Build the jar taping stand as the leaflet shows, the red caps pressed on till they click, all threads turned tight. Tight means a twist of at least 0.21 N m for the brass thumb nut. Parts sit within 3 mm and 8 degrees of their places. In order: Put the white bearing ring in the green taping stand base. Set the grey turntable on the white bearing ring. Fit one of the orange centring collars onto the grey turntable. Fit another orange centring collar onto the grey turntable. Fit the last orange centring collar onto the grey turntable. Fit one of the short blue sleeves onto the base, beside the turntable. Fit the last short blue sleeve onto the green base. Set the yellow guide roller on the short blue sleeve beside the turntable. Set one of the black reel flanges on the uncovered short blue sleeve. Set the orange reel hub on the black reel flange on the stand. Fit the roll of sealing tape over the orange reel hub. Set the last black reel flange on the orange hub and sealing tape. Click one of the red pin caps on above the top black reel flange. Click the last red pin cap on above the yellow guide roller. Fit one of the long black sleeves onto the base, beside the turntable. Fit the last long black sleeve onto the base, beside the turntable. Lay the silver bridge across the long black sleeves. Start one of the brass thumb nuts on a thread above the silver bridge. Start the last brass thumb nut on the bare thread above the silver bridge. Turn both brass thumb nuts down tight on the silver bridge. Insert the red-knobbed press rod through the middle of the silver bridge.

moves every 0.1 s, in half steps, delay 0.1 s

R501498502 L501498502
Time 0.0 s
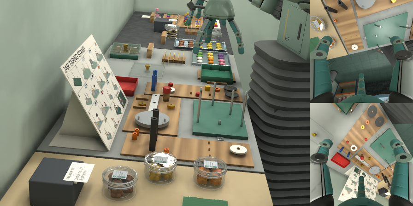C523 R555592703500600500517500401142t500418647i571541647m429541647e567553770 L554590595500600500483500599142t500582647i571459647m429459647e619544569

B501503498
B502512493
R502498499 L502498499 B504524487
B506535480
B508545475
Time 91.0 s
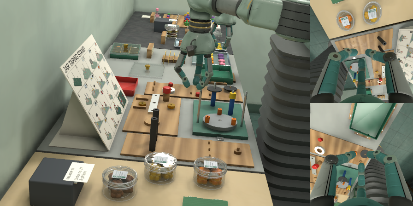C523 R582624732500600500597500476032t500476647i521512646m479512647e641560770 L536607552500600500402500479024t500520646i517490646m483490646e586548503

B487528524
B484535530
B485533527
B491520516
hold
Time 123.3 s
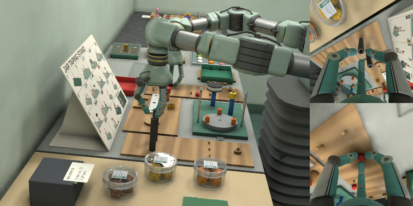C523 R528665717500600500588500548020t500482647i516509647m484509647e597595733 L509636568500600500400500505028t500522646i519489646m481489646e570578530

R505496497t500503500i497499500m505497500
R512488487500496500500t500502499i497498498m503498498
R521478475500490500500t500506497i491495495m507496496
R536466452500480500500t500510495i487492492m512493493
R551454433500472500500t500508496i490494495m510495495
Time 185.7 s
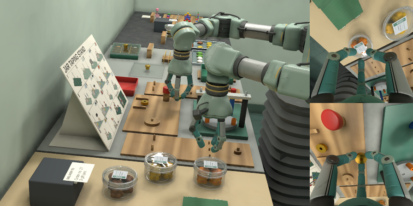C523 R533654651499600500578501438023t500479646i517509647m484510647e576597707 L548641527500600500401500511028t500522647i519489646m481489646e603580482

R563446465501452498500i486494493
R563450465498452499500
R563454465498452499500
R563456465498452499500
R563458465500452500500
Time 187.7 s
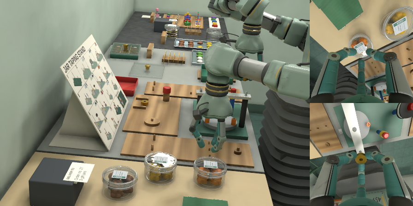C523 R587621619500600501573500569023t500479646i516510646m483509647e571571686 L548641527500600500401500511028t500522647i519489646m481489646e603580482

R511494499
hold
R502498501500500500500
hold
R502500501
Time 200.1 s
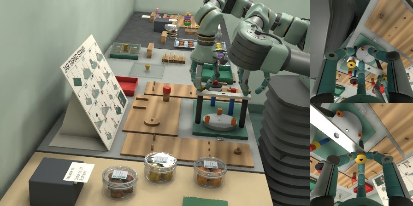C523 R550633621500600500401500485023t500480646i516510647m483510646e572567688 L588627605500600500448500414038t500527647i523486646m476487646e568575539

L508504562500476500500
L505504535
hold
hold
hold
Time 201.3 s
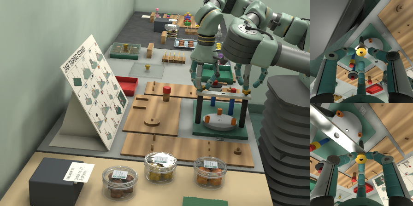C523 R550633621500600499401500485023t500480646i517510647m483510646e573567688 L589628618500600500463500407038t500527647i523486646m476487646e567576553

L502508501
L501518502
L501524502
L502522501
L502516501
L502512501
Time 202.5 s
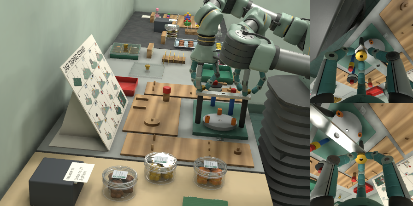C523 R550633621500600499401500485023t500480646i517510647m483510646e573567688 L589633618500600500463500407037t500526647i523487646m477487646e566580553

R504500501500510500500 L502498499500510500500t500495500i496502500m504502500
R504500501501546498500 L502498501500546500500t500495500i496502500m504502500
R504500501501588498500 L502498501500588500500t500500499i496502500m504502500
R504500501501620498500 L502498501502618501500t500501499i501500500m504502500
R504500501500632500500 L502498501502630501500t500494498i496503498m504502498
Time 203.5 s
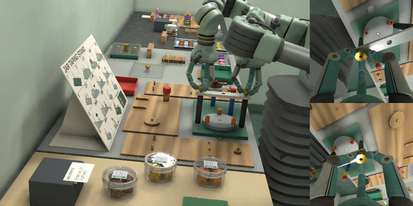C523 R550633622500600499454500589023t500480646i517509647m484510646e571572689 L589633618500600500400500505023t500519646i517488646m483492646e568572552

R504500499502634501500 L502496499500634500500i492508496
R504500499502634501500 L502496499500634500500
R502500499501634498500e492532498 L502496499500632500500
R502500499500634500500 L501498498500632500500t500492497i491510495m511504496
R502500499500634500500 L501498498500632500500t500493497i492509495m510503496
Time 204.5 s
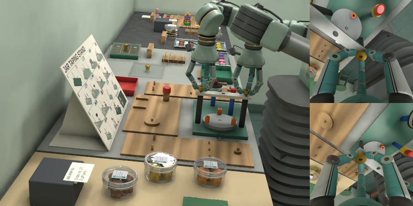C523 R550633622500600500600500501023t500480646i517509647m483509646e569582689 L589633618500600500550500587023t500519646i517489646m483491646e571562552

R502500501500634500500 L500496500500632500500
R502500501500634500500 L499496502500632500500
R502500501500634500500 L499496502500634500500
R501500502500634500500 L499498502500634500500
R501500502500626500500 L499496502502626501500
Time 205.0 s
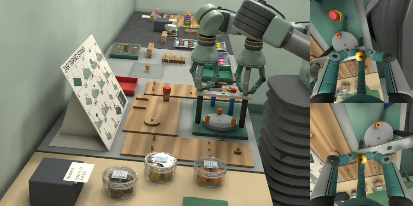C523 R550633621500600500553500415023t500480646i516509646m483509646e568590687 L589634618500600500600500504023t500519646i517489646m483491646e572559552

R501500502500588500500 L501496502502588501500
Rt500509496i490494495m509492495 Lt500492497i491508495m510503496
Rt500503499i497498499m503497499 Lt500497499i497503499m503501499
R503500503500490500500t500499500i501500500m499500500 L501496502500492500500t500501500i501500500m499500500
R501500502500450500500t500498500i502501500m498501500 L501498502500450500500t500502500i502499500m498499500
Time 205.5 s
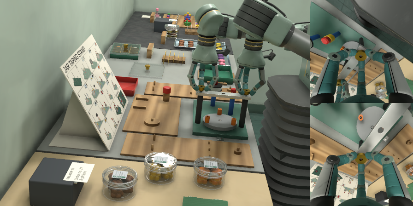C523 R550633621500600500497500400024t500480646i517510647m483510646e567594686 L589634618500600500585500447024t500519647i518489646m483491646e573558552

R501500502500406500500t500496500i503501500m497501500 L501498502500406500500t500503500i503498500m498498500
R502498501500376500500t500496500i503501500m497502500 L501498502500376500500t500503500i503498500m497498500
R502496499500366500500 L502498501500366500500t500503499
R502496499500364500500i503502500 L502498499500364500500
R502498499500364500500 L502498499500362500500m499499500
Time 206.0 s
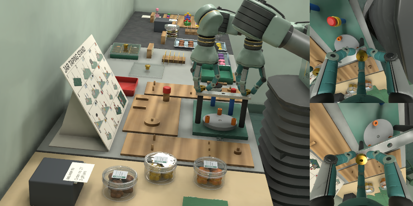C523 R550634622500600500559500419033t500475646i520512647m479512647e568589688 L589633618500600500599500510033t500524647i521487647m479489646e572559552

R502498499499364502500 L502498499500362500500t500501500e491522495
R502498499499364502500 L502498499500364500500m499499500
R502496501500362500500 L502498499500364500500
R502496501500362500500t500499500e504480501 L502498499500364500500
R502496501500364500500 L502498499499364502500
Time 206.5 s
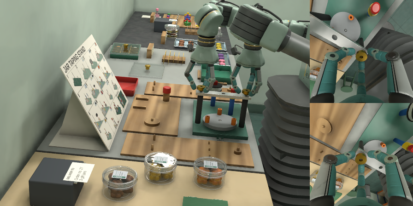C523 R550634622500600500599500510035t500475646i523513647m478513647e569581689 L589633618500600500541500591035t500525646i522487647m478488647e571563552

R502498499500364500500 L502498499500362500500
R502498499499364502500 L502498501500362500500
R502498499500364500500 L502498501500362500500
R502498499500364500500 L502498499500364500500
R502496501500364500500 L502498499500364500500
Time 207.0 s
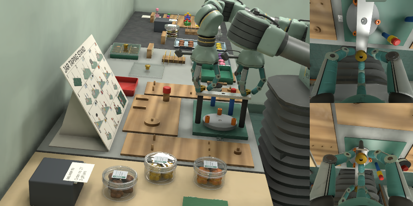C523 R550634622500600500541500591036t500474646i523513647m478513647e570576689 L589633618500600500442500581035t500525646i522487647m478487647e569567552

R502496499500362500500 L504498499500364500500
R502496499500362500500 L502498499500364500500e491532502
R502498499500364500500 L502498499499364502500
R502498501498364499500 L502498501500364500500
R502498501500364500500 L502498501500362500500
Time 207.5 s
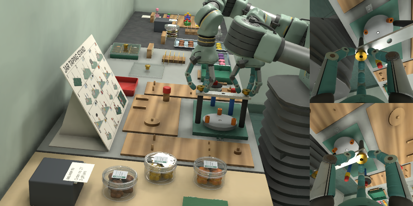C523 R550634622500600500442500581036t500474646i523513647m478513647e572570688 L589633618500600500400500491035t500525646i522487647m478487647e567572552

R502498501500364500500 L502498501500362500500
R502498499500362500500 L502498499500364500500
R502498499500370500500 L502498499500372500500
R502498499500410500500 L502498499500410500500
R502496499500454500500 L502498499500454500500
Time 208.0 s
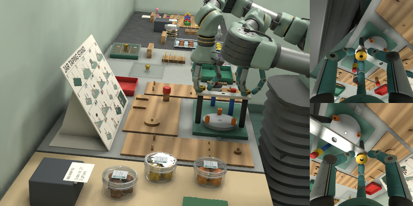C523 R550634622500600500400500492036t500474646i523513647m478513647e573567687 L589633618500600500457500410035t500525646i522487647m478487647e566579553

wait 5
R502498499
hold
hold
R502498499500502500500t500504500i495497500m505497500 L502498501500502500500t500496500i496503500m504502500
R502498499500504500500
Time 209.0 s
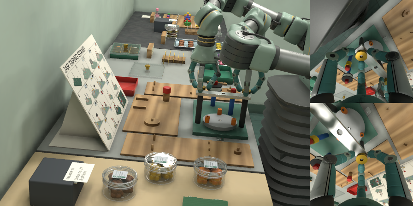C523 R550634622500600500404500472036t500474646i523513647m478512647e573566687 L589633618500600500476500403035t500525646i522487647m478487647e566580553

Rt500504501i495497500m505497500 L502498499500504500500t500496500i496503500m504502500
R502498499499510502500t500504500i495497499m505497499 L502498499499510502500t500501500i495503500m504502500
R502498499500548500500t500505500i499499499m501500499e496516501 L502498499499548502500t500501500i500501500m504502500
R502498499500590500500t500502499i498499499m502499499 L502498501500590500500m504502500
R502498499500622500500t500504498i492496497m508495497 L502498499500622500500t500497500i495503498m503501499
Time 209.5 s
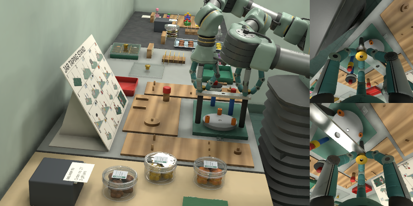C523 R550634621500600500401500489026t500480647i519510647m482511647e573566687 L589634618499600500460500408027t500523647i518489647m482490647e566579553

R502498501500634500500t500508496i486494494m513491494 L502496499500632500500t500493498i490506496m508504496
R502498501500636500500t500507497i487496495m511492495 L503498497500636500500t500490496i486509493m513506493
R502496499500636500500t500507497 L502498499500636500500
R502496499500638500500t500508497i486496494m511492494 L502496499500638500500i486510493m514505493
R502496499500638500500t500507497i487497495m510492495 L501496498500638500500t500492496i486510492
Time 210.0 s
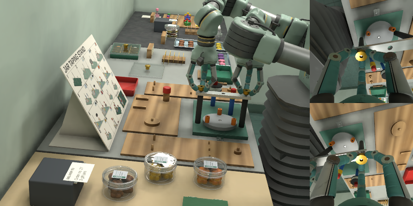C523 R550634621500600500437500578024t500480646i518509647m483510647e572570688 L589634618500600500401500485023t500520646i517489647m483492646e567573552

R504498499500638500500m511492494e493524502 L501496498500638500500m515505493
R504496499500636500500t500509497i485496494m512491494 L501496498500636500500t500492497
R504498499500636500500 L501496498500636500500
R502496499500636500500t500510496i484496493m513490493 L500496500502636501500
R502498499500638500500t500510495i483496492m514490492e492532498 L500496500502636501500
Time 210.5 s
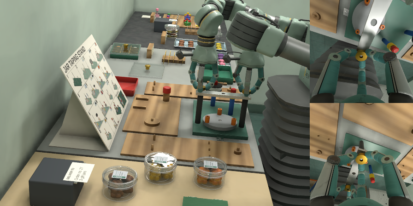C523 R550634621500600499536501593023t500480647i518509647m483510647e571574689 L589634618500600500438501578023t500520646i516489647m482492646e569567552

R504498499501638498500 L500496500502636501500
R504498499501638498500 L500496500501638502500
R504496499500636500500 L500496500501638502500
R502496499500636500500 L500496500499638502500
R502496499500636500500 L499496502500636500500
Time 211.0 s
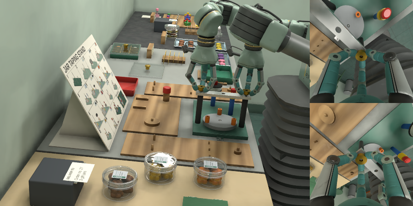C523 R550634622500600500599500515023t500480646i517509646m483509647e569581689 L589634618500600500536500593023t500520646i516489647m482492646e571563552

R502496499500636500500 L499496502500636500500m516504493
R502496499500636500500e492534490 L499496502500636500500
R502496499500636500500 L501496502500638500500
R502496499500638500500 L501496502500638500500
R502498499500638500500 L501496502500638500500
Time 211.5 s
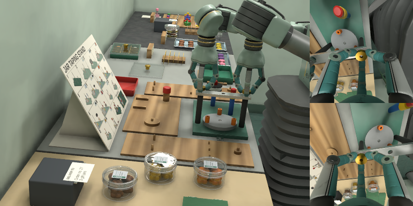C523 R550634622500600500563500423023t500480646i517509646m483509647e568587688 L589634618500600499599500516023t500520646i516489647m483492646e572559552

R502496499500630500500 L501496502502630501500
R502496499500590500500 L503496503502590501500
R502496499500546500500t500507497i488497495m512493494 L503496503500546500500t500494498i489508495m512503495
R502496499500512500500t500503499i496499498m504498498 L503496503500512500500t500498499i496503498m504501498
R502496501500490500500t500499500i501500500m499500500 L504496501500492500500t500501500i501500500m499500500
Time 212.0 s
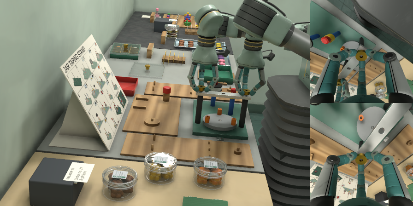C523 R550634621500600500497500400023t500480646i517509646m482509647e567593687 L589634618500600500585500447024t500520646i516489647m482492647e573558552

R502496501500450500500t500498500i502501500m498501500 L504496501500450500500t500502500i502499500m499499500
R500498500500408500500t500497500i503502500m498502500e501484502 L502498501500406500500t500503500i503498500m498498500
R502498499500378500500t500496500i503502500m497502500 L502498501500376500500t500503500i503498500m498498500
R502498499500366500500i503502500 L502498501502366501500t500503500
R502498499500364500500t500499500m497502500 L502498499502364501500t500501500i503499500m497498500
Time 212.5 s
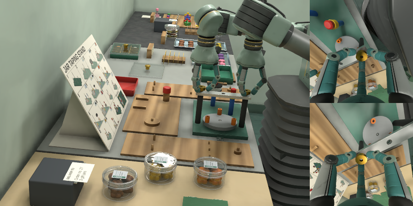C523 R550634621500600500550500413032t500476647i520511647m479511647e568590687 L589634618500600500600500500031t500524646i520487647m479490647e572559552

R502498499500362500500 L502498499500362500500m498498500e491522495
R502498499500364500500t500499500i501501500m499501499 L502498499500362500500
R502496501499364502500t500499500 L502498501500364500500t500501500
R502496501499364502500m501500500 L502498499500364500500m500499500
R502496501499362502500 L502498499500364500500i500501500
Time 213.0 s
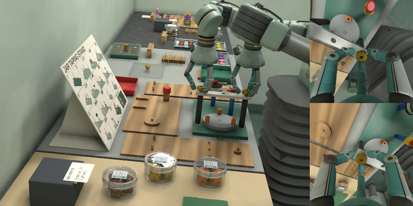C523 R550634621500600500600500500036t500474647i522513647m477513646e569582688 L589634618500600500550500586036t500525646i522486647m477488647e571562552

R502498499500362500500e503480497 L502498499500364500500
R502498499500364500500 L502498499500364500500
R502498499500364500500 L502498499500362500500
R502498501500364500500 L502498499499362502500
R502498499500364500500 L502498499499362502500
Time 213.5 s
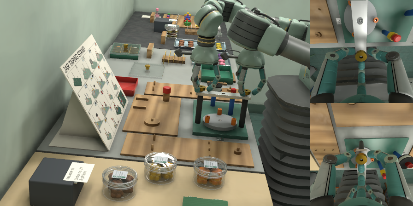C523 R550634621500600500550500586036t500474647i522513647m478513647e570577688 L589634618500600500451500587036t500526646i522487647m477487647e570566552

R502496499500364500500 L502498501500364500500
R502496499499364502500 L502498501500364500500
R502496499499362502500 L502498501500364500500e490532499
R502498499500362500500 L502498499500364500500
R502498501500364500500 L502498499500364500500
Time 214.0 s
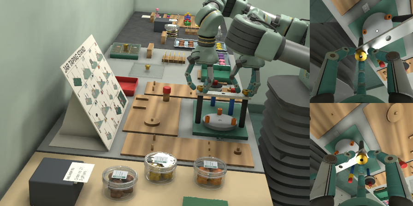C523 R550634621500600500451500587036t500474647i522513647m478513647e571571688 L589634618500600500400500501036t500526646i522487647m477487647e568570552

R502498501500364500500 L502498499500364500500
R502498501500364500500 L502498499500362500500
R502496499500362500500 L504498499500362500500
R502498499500370500500 L502498499500370500500
R502498499500410500500 L502498501500410500500
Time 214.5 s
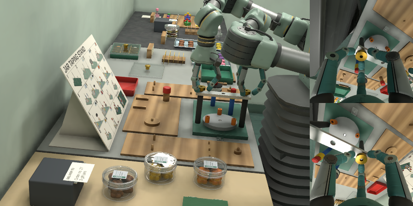C523 R550634621500600500400500501036t500474647i522513647m478513647e573567687 L589634618500600500449500414036t500526646i522487647m477487647e566577552

R502498499500454500500 L502498501500454500500
hold
hold
L502498499
Rt500504500i496498500m504498500 Lt500496501i496502500m505502500
R502496501500502500500t500505500m505497500 L502498499500504500500i495503500
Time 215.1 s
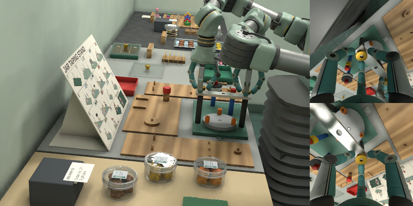C523 R550634621500600500404500472036t500474647i522513647m478513647e573566687 L589634618500600500476500403036t500526646i522487647m477487647e566580553

R502496501500504500500t500505500i496497500m505497500 Lt500495500i495503500m505503500
Rt500505500i495497500m505497500 L502498499500504500500t500494500i495503500m505503500
R502498499500510500500t500505500m501499499 L502498499499510502500t500499499i499501499m505503499
R502498499500548500500t500502499i497499499m504498498e494516500 L502498499499548502500t500497498i496502498m503502498
R502498499500592500500t500506497i492496496m510494495 L502498501500590500500t500493497i491505496m508505496
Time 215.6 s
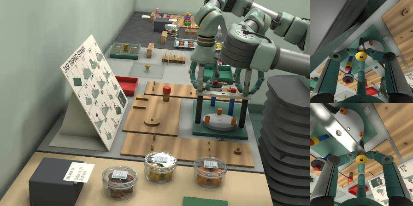C523 R550634622500600500403500476026t500480647i518510647m481511648e573566687 L589634618500600500471500404026t500522647i518489647m482490648e566580553

R502498499500622500500t500508496i490494494m512493494 L502498501500622500500t500490496i489507494m511505494
R502498499500634500500 L502498499500634500500i490508495m512504495
R502498499502636501500i490495495m510494495 L502496499500636500500t500492497m511503495
R502498499502636501500i489495495m511494495 L502496499500636500500
R502498499500636500500t500507497i490495496m510494496 L502496499500636500500
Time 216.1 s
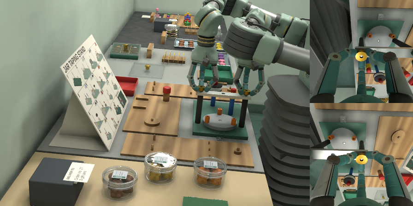C523 R550634622500600500423500564024t500480646i518510646m483510646e572569688 L589634618500600500406500465024t500520646i517489647m483492646e567574552

R502498499500638500500i489495495m510494495 L501498498500638500500
R502498499500638500500 L501496498500638500500
R502498501502638501500t500508497e492528498 L501496498500636500500t500492497i489509494m512503495
R502498501500636500500t500507497m509494496 L500496500500636500500t500491496i488510493m514504494
R502498501500636500500t500508496i488495494m510494495 L502498501500636500500t500490496i487511493m516505493
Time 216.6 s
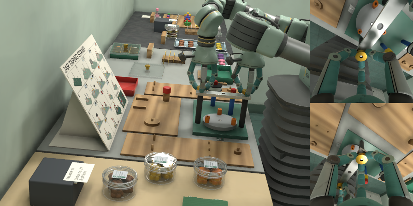C523 R550634621500600500516500599024t500480647i518509646m483509646e571573688 L589634618500600500423500563024t500520646i517489647m483491647e569568552

R502498501500636500500t500507497i489496496m509495496 L500496500500638500500i487512492
R502498501502638501500i490496496 L500496500500638500500
R502498501500638500500t500509496i489495495m511494495 L500496500500636500500
R502498501500638500500t500510496i487494494m512493494 L500496500500636500500m516505492
R502498501500636500500t500511495i486493493m514493493 L500496500500636500500
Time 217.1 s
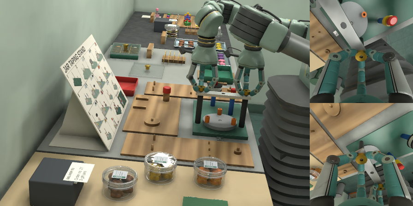C523 R550634621500600500593500536024t500480646i518509646m483509647e570579689 L589634618500600500516500599023t500520646i517490647m483491647e571563552

R502498501501636498500t500508497i490496496m510495496 L500498500502638501500
R502496501500636500500t500509496i489495495m511495495e493534494 L500496500502638501500
R504498501500638500500t500508497i490496496m510495496 L499496502500638500500
R504498499500638500500i489495495m511494495 L501496502499636502500
R504498499500636500500t500510496i488494494m513493494 L501496502499636502500
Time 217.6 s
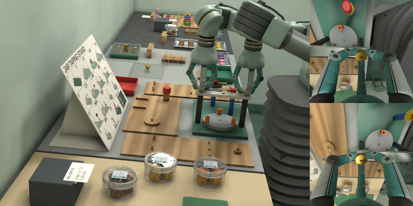C523 R550634621500600500578500437024t500480646i517510646m483509647e568586688 L589634618500600500593500536023t500520647i517490647m483491646e572560552

R504498499501636498500t500511495i486493493m514493493 L501496502500636500500
R504498499501628498500 L501496502500630500500
R504498499500590500500 L501496502500592500500
R504496499500546500500t500508497i490495495m511495495 Lt500492497i489508495m512503495
R504496499500512500500t500503499i496498499m504498499 Lt500497499i496503499m504501499
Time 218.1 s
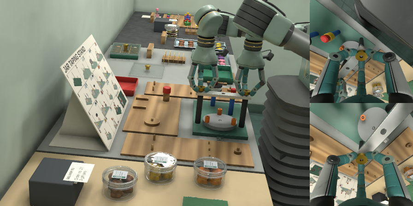C523 R550634621500600500500500400023t500480646i517510646m483509647e568592687 L589634618500600500586500450023t500520647i517490647m484491646e573558552

R504496499500492500500t500499500i501500500m499500500 L503496503500492500500t500501500i501500500m499500500
R504498499500450500500t500498500i502501500m498501500e499494496 L504498501502450501500t500502500i502499500m498499500
R502498499500406500500t500497500i503502500m498502500 L504498501502406501500t500503499i503498499m498498499
R502498499500376500500t500496500i504502500m498503500 L502498501500376500500t500503499i504498499m497498499
R502496499500366500500t500497500m498502499 L502498501500366500500t500503500m496497500
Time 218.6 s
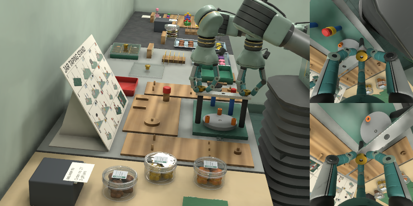C523 R550634621500600500531500405030t500477647i520511647m480511647e568591687 L589634618500600500598500479029t500523647i519489646m481489646e573558552

R502496501500364500500 L502498499500364500500i502499500
R502498501500362500500t500499500i501501500m498501500 L502498499500362500500
R500498500499362502500m499501500 L502498499500362500500e490522497
R502498499499364502500 L502498499500362500500
R502496499500364500500 L502498499500364500500
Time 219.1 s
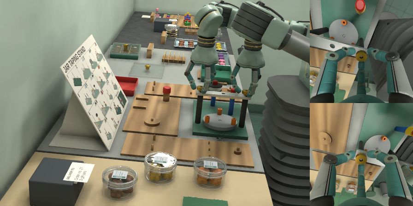C523 R550634621500600500598500479036t500474647i522513647m477513647e569583688 L589634618500600500567500574036t500526647i522488646m477487647e572561552

R502498499500364500500e504480501 L502498499500364500500
R502496499500364500500 L502498499500364500500
R502498501500364500500 L502498501499364502500
R502496501500364500500 L502498499499364502500
R502498501500364500500 L502498499500364500500
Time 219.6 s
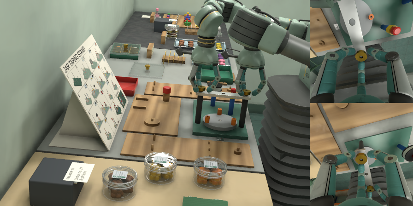C523 R550634621500600500567500574036t500474647i522513647m477513647e570577688 L589634618500600500470500595036t500526647i522488646m477487647e570565552

R502498499500362500500 L502498499500362500500
R502498499500362500500 L502498501500362500500
R502496499498362499500 L502498501500362500500
R502496501498364499500 L502498499500364500500
R502498499500364500500 L502498499499364502500e490532497
